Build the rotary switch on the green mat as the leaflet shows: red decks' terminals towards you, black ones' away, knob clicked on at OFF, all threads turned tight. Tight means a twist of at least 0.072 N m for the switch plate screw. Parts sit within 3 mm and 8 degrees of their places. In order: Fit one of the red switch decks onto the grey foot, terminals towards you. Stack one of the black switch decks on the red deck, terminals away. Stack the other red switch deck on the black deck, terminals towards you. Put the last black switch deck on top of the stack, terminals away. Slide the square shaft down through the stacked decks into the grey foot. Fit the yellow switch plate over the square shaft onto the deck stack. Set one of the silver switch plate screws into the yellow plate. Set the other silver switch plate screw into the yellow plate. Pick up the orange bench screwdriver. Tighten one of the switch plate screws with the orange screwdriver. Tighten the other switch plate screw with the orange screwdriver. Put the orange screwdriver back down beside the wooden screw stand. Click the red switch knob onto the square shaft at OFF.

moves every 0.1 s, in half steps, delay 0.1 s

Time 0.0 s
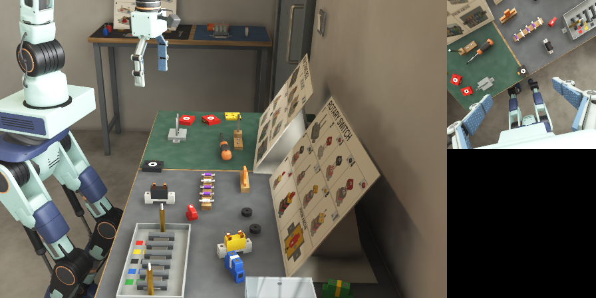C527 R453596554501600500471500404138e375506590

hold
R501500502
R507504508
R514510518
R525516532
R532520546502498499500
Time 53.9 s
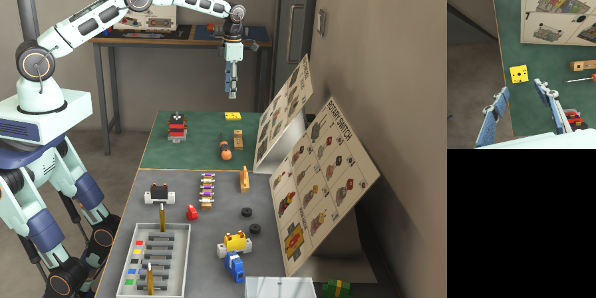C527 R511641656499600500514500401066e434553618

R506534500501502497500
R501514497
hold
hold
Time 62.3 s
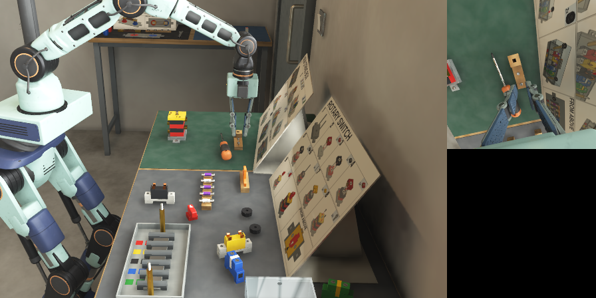C527 R517652591499600500600501501024e438547579

hold
hold
R499512498
R499526496499502498500
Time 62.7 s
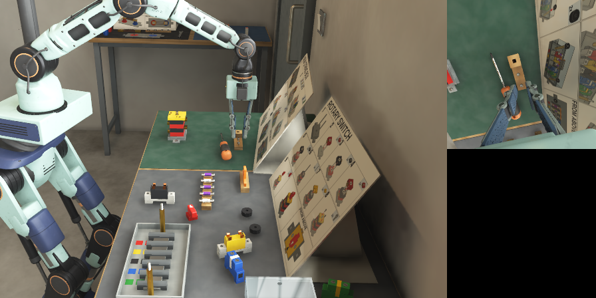C527 R517652591500600500600500500024e437547579

R499530496
R498524501
R500514500
hold
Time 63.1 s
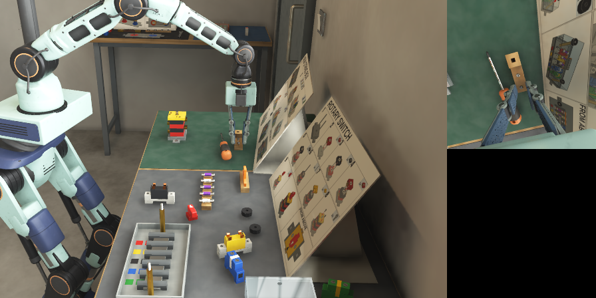C527 R517657590501600500600499499024e438549579

R500500500
R500500500500500500476
hold
hold
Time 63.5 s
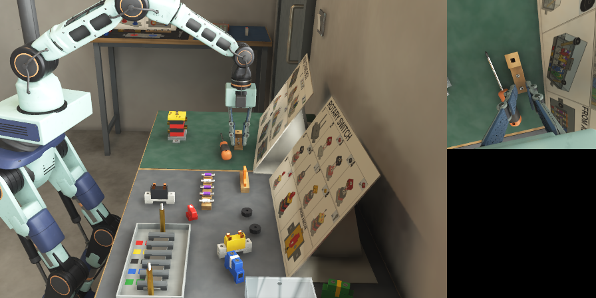C527 R517658590501600500600499500017e439549579

hold
hold
hold
hold
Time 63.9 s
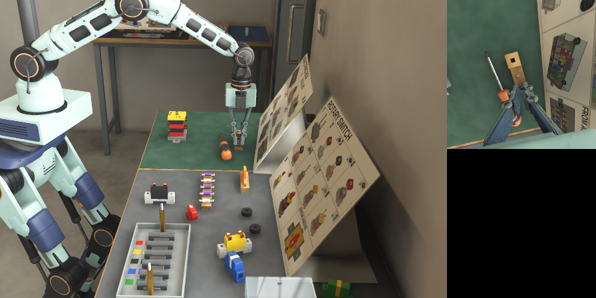C527 R517658590501600500600499500008e439549579

hold
R500488500
R500474500
R500450500
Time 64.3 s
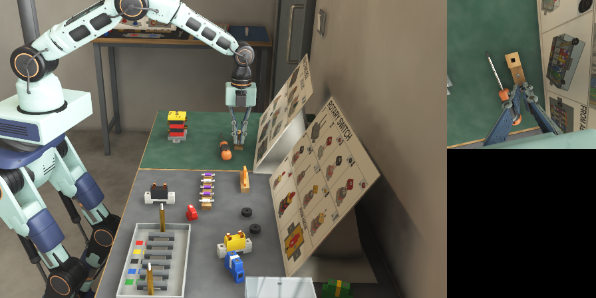C527 R517656590501600500600499500008e438549579

R498428501
R494406502
R485400507501498502500
R458416520501492502500
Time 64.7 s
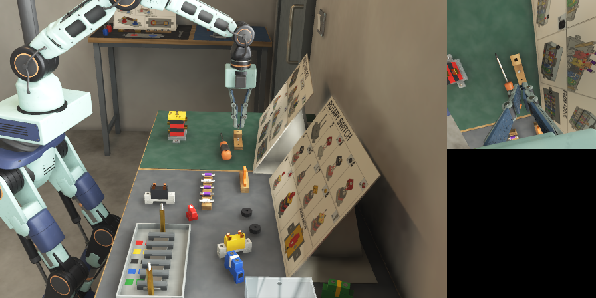C527 R515637591501600500600499500008e432540579

R429444535501486502500
R409472543500482500500
R404490547501482502500
R401500550499482503500
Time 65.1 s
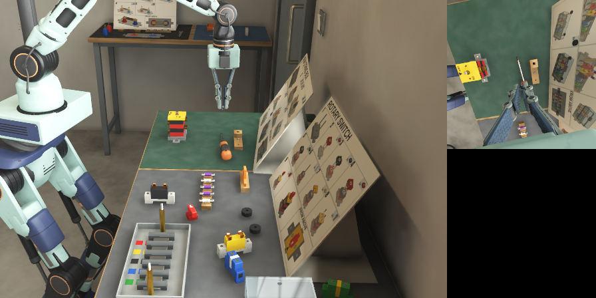C527 R497629600502600500599498512008e418525581

R403500550499482503500
R400500549501480502500
R402500548501480502500
R410500545501484502500
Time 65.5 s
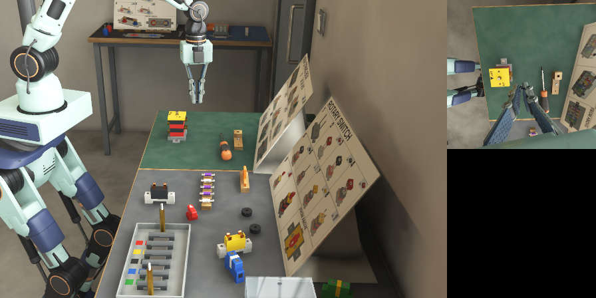C527 R478629610501600500597499525008e407518583

R422502539501486502500
R450514526501490502500
R477526512
R493526504501498502500
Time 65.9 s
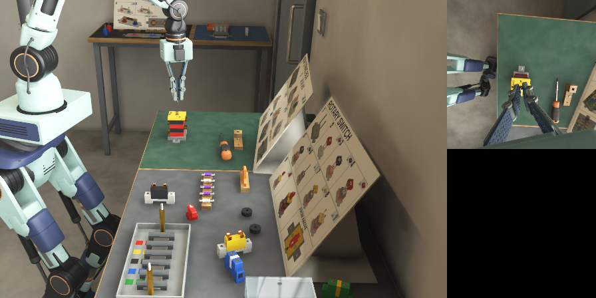C527 R464631617501600500594499533008e398513586

R498516501
hold
hold
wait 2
R501514497
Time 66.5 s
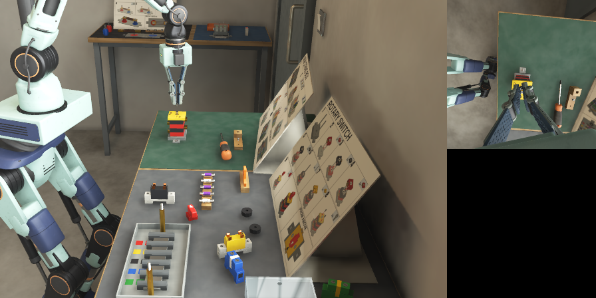C527 R464634617501600500594499534008e399513586

R503526497
R503528497
R502522499
R500516500
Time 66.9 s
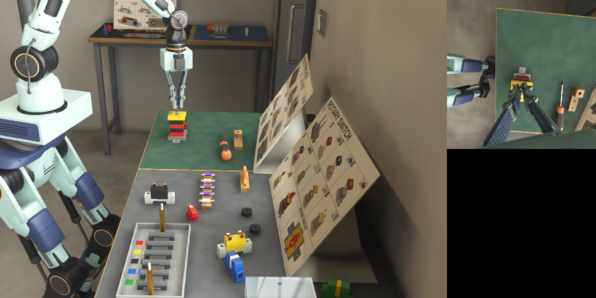C527 R464638617500600500594500534008e402515586

R500512500
R500508500
hold
hold
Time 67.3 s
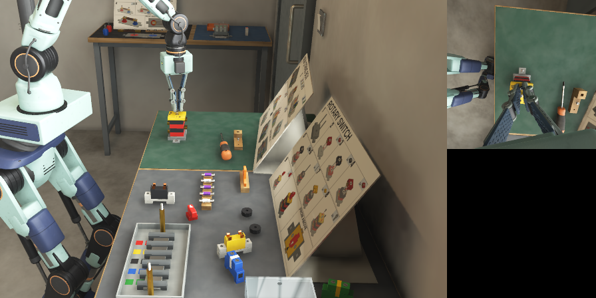C527 R464641617501600500594499534008e403515586

R500502500
R500498500
R500496500
R500494500
hold
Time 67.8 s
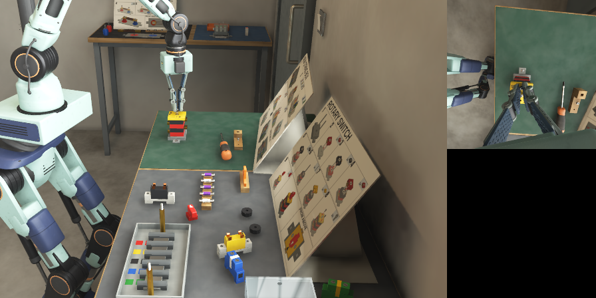C527 R464640617501600500594499534008e403515586

R500500500
R500504500
R500506500
R500508500
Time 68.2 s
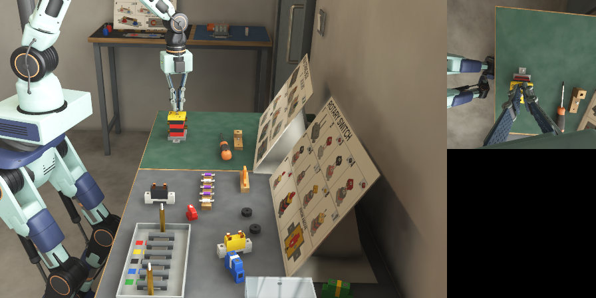C527 R464640617501600500594499534008e403515586

R500508500
hold
hold
hold
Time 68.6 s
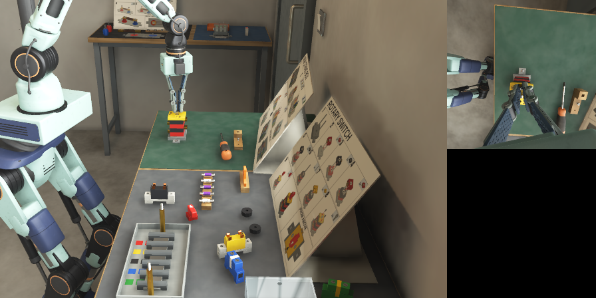C527 R464642617501600500594499534008e404516586

R500502500
R500504500500502500500
R500504500500512500500
R500504500500524500500
R500504500500544500500
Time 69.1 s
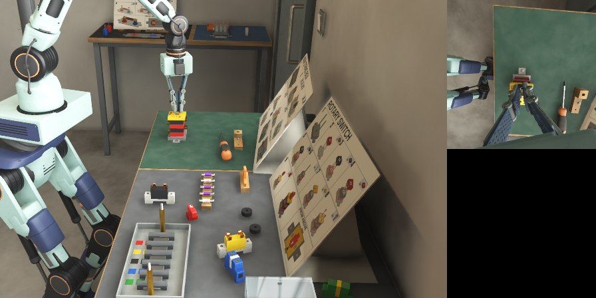C527 R464642617501600500595499531008e404516586

R500504500501562502500
R500504500501568502500
R500504500500564500500
R500504500500548500500
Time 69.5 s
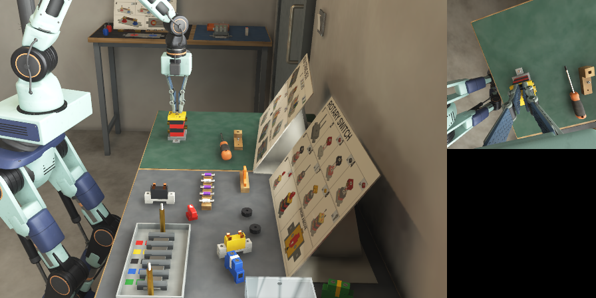C527 R464642617500600501599500485008e403515589

R500504500500530500500
R500504500500516500500
hold
hold
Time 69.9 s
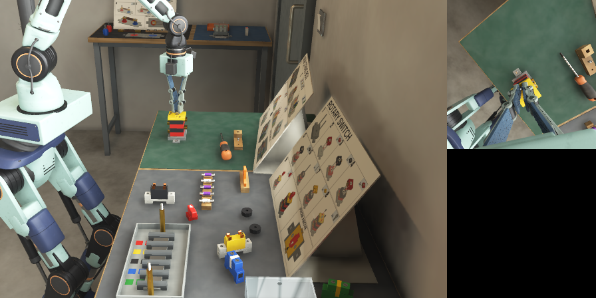C527 R464642617501600501594500466008e403515590

R500504500500500500512
hold
R500502500
hold
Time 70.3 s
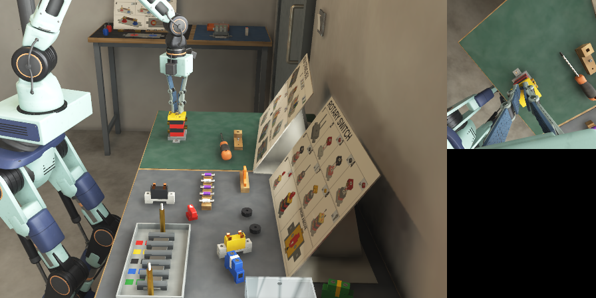C527 R465642617501600500594499465016e403515590

R500500500
R500484500
R509468497500498500504
R542464488500492500500
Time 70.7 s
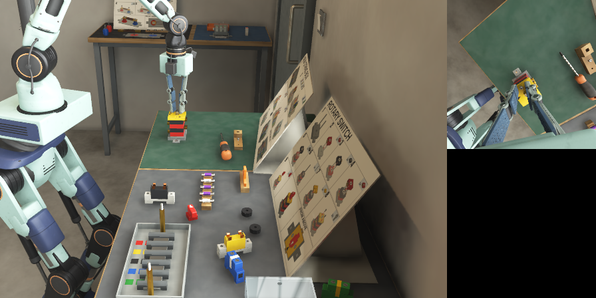C527 R465640617501600500594500466020e401514590

R580472475500484500500
R606486464500480500500
R612498462500480500500e573544490
R614502461500478500500e575552491
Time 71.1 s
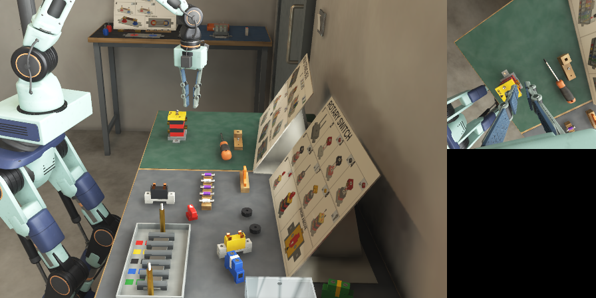C527 R482634610500600500597500477023e413521587

R614502463499478498500
R616508461499478498500
R608520463499480498500
R584554474501484497500
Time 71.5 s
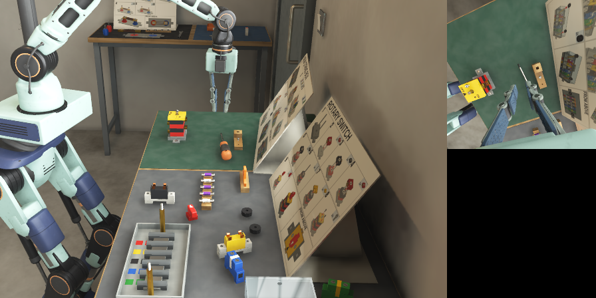C527 R507635602499600500600501494024e430536584

R552580485501490497500
R523576494
R506552500
R500524500499500496500
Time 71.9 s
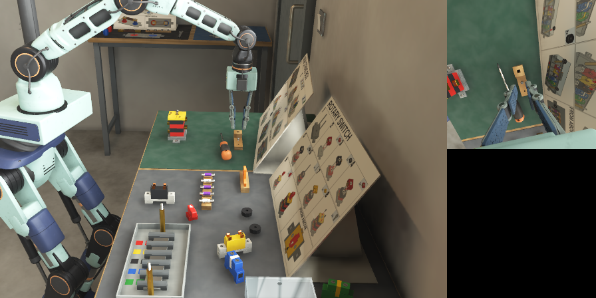C527 R517649599499600501600501500024e437547583

R500506500
hold
hold
R500514500
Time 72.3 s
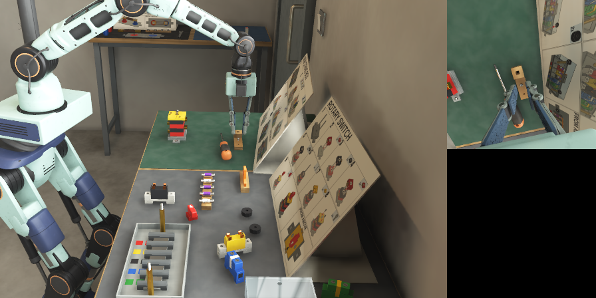C527 R517652599501600500600499500024e438547583

R499526498
R497530499
R498526501
R500514500
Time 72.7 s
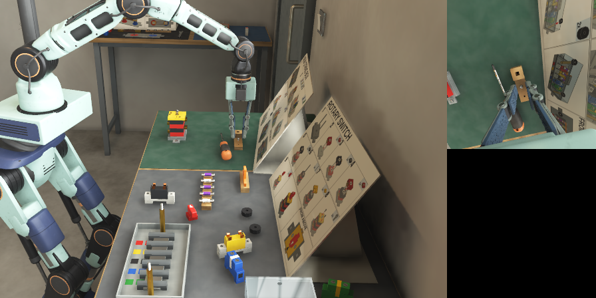C527 R517656599501600500600499500024e439549583

hold
hold
R501500502500500500476
hold
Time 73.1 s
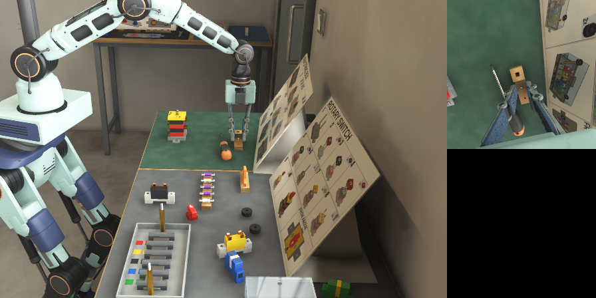C527 R517658598501600500600499500024e439549583

R500500500
hold
hold
hold
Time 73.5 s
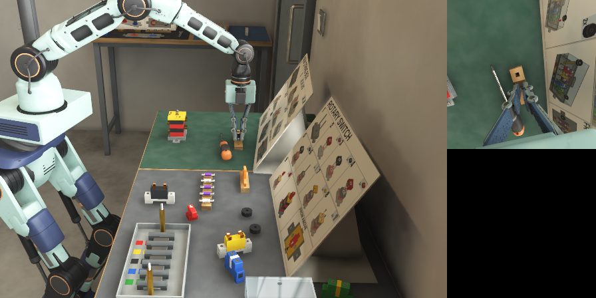C527 R517658599501600500600499500008e439550583

hold
hold
R500488500
R500470500
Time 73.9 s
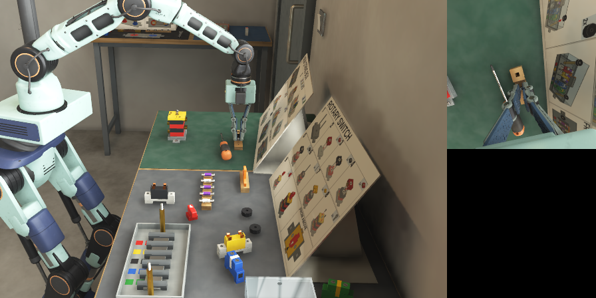C527 R517657599501600500600499500008e439549583

R500444500
R498420501
R490402501500498500500
R473398503499496503500
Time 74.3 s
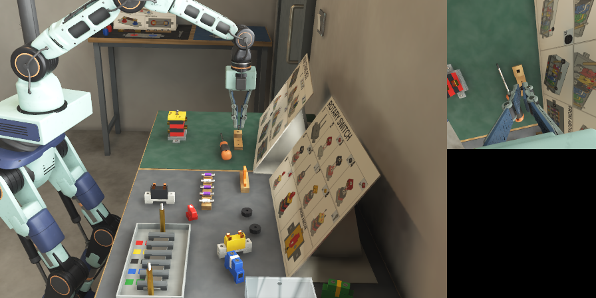C527 R517644599501600500600499500008e436544583

R439422508499490503500
R410454514501482502500
R389480516500478500500
R386492518501478502500
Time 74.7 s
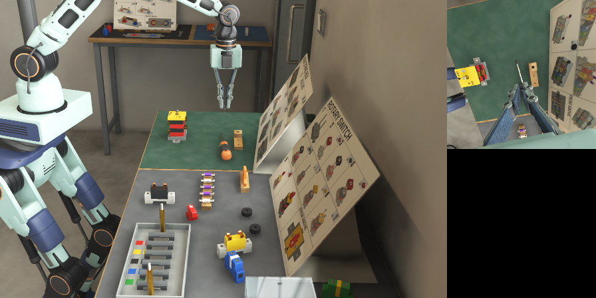C527 R498629601502600500599498512008e419526582

R384500520501478502500
R386500520501480502500
R391500516499480503500
R401502514499480503500
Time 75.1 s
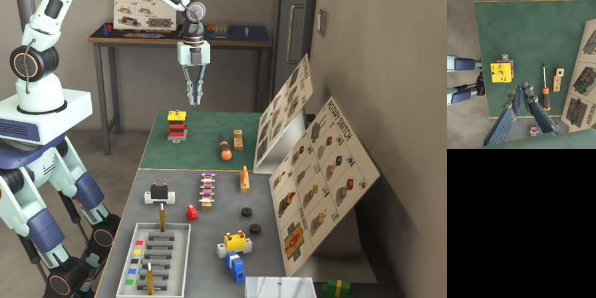C527 R474629606502600500596498528008e401514583

R434514510501488502500
R466526505501494504500
R489526504
R499516503
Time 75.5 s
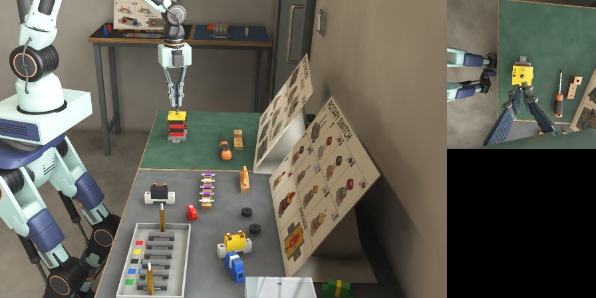C527 R464633607500600500594500534008e397512583

R500506500
hold
hold
hold
R500514500
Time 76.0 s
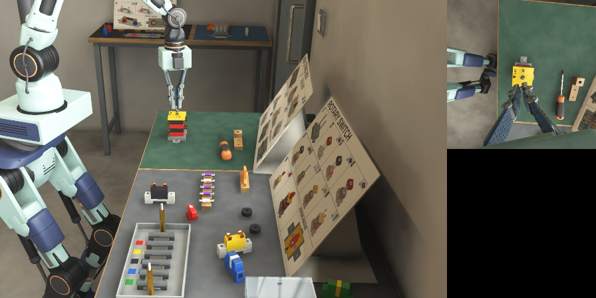C527 R464634607500600500594500534008e397512583

R501526497
R503528497
R502520499
R500516500
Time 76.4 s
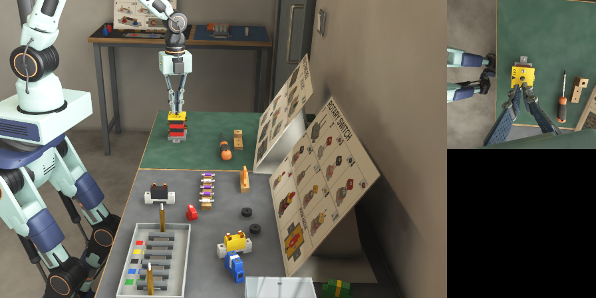C527 R464638607500600500594500534008e400514583

R500514500
hold
hold
hold
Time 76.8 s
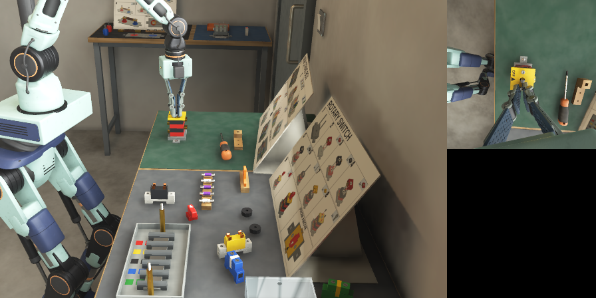C527 R464641607500600500594500534008e402515583

R500502500
R500506500500502500500
R500504500500512500500
R500502500500524500500
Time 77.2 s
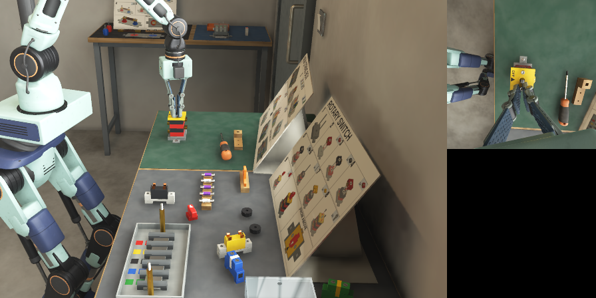C527 R464642607500600500595500532008e402515583

R500502500500544500500
R500502500500560500500
R500502500500566500500
R500502500500564500500
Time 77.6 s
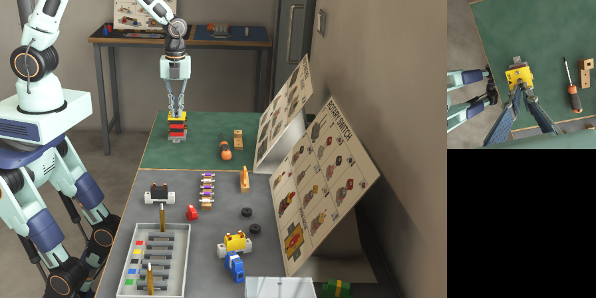C527 R464642607500600500600500491008e402514585

R500502500500548500500
R500502500500530500500
R500502500500514500500
hold
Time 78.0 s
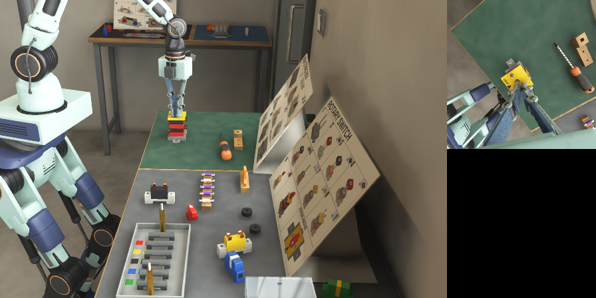C527 R465642607501600501594499466008e401514587

hold
R500502500500500500512
hold
hold
hold
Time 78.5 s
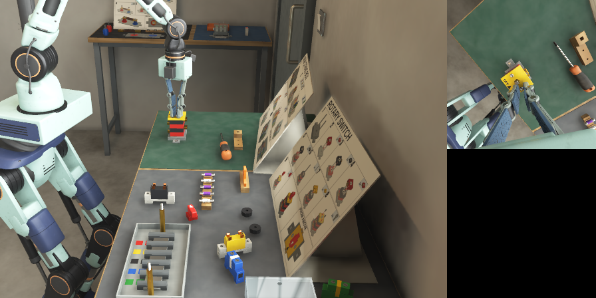C527 R465642607501600500594499466020e401514587

R499492498
R501476497500502500500
R510466492504516501528
R525468479512540504500
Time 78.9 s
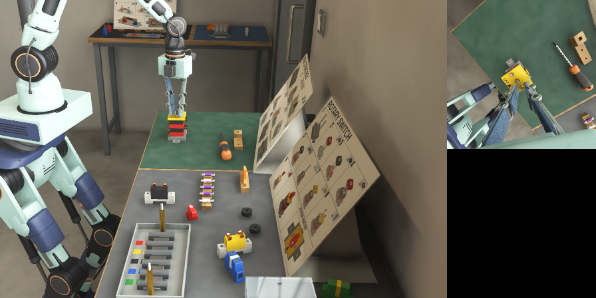C527 R465638607501600501593500464020e399513586

R535478467517560507500
R540492461520570510500
R542498461521572512500
R543500460520572514500
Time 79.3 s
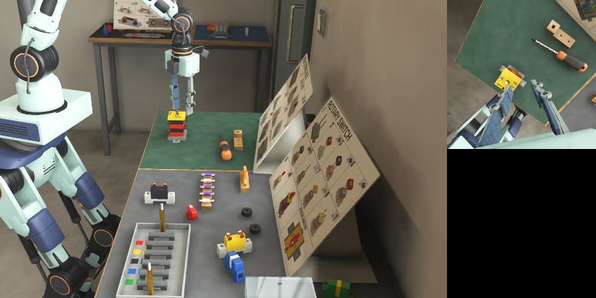C527 R471634600499599512572510431048e401514582

R542500461518572517500
R542500462518572521500
R543500460518572523500
R542500461519570525500
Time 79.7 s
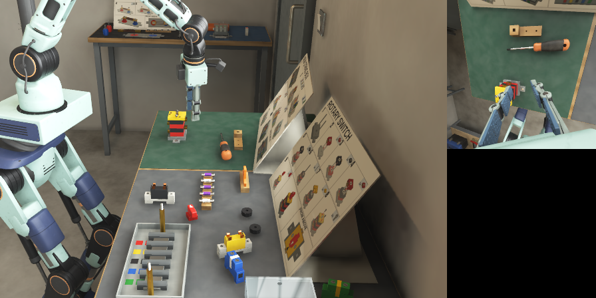C527 R481634591496595530516530406048e412521574

R542500461518568528500
R542502461517566532500
R542502461516566535500
R542500461517564537500
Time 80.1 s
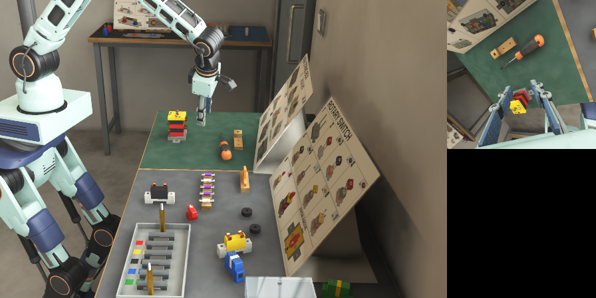C527 R489634583495590544467540414048e419528569

R542498461517562538500
R542500461517562543500
R543504460515562545500
R542508461515558545500
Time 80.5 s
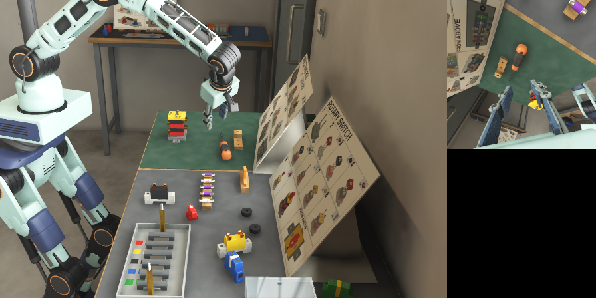C527 R500634573493580559417529452048e431544560

R536526464515552544500
R530552471511542539500
R521562482509528527500
R509554490504514511500
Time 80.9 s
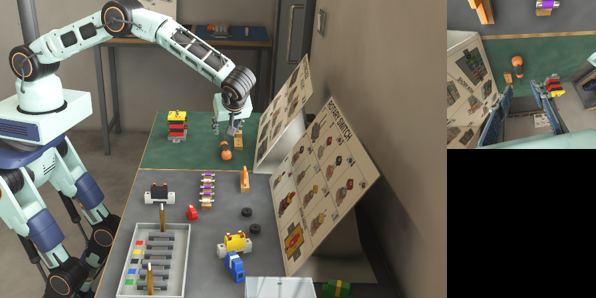C527 R507642566492572569401503486048e439563552

R501534497
hold
hold
hold
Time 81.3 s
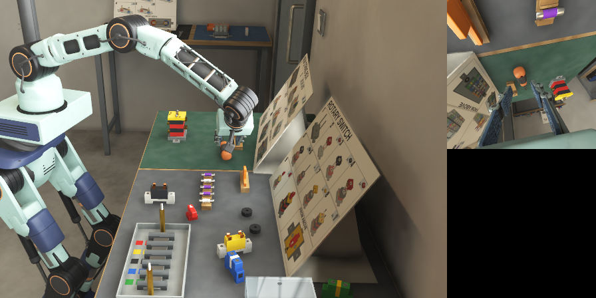C527 R508648565493570571401500489048e440566552

hold
R499514509
R496530518500502500500
R494542527
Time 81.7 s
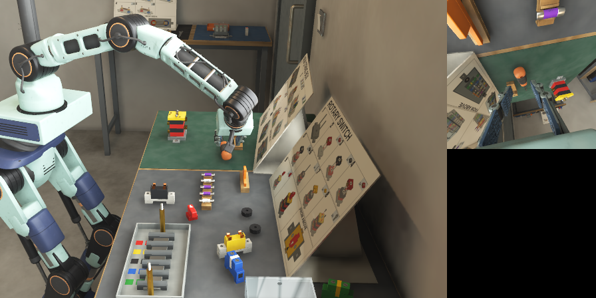C527 R507650566493571570401501490048e440566552

R494546527500504500500
R495542523
R497532516
R501518508
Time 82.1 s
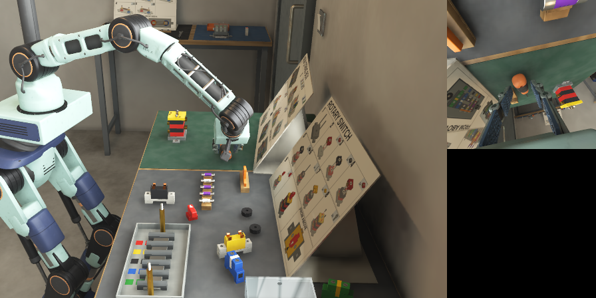C527 R506659571494570571400500492048e441567554

hold
hold
R500498500500500500460
R500500500500500500460
